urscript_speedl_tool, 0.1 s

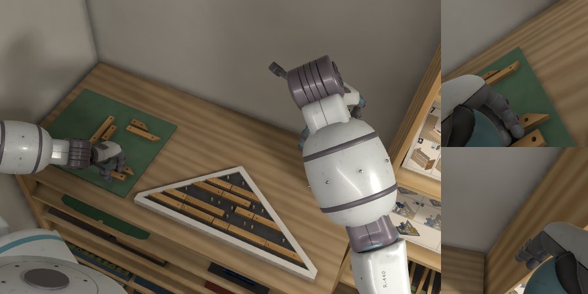R 266 823 728, 0 100 0, 78 0 62, 119, tips 21 -14 152, 30 130 154, 6 130 155. L -318 1354 980, -1 100 0, -37 -1 -93, 30, tips 21 -33 153, 34 -83 154, 9 -83 155. Base. Camera 1391, 3 78 63, 100 -3 0

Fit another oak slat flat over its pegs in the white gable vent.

speedl(in_tool([0.000, 0.000, 0.000, 0.00, 0.00, 0.00]), a=5) # right
rq_move(0) # right
set_thumb([0.000, 0.000, 0.000]) # right
set_index([0.000, 0.000, 0.000]) # right
set_middle([0.000, 0.000, 0.000]) # right
speedl(in_tool([0.000, 0.023, 0.003, 0.00, 0.00, 0.00]), a=5) # left
rq_move(192) # left
set_thumb([0.000, 0.000, 0.000]) # left
set_index([0.000, 0.000, 0.000]) # left
set_middle([0.000, 0.000, 0.000]) # left
set_base([0.000, 0.000, 0.00])
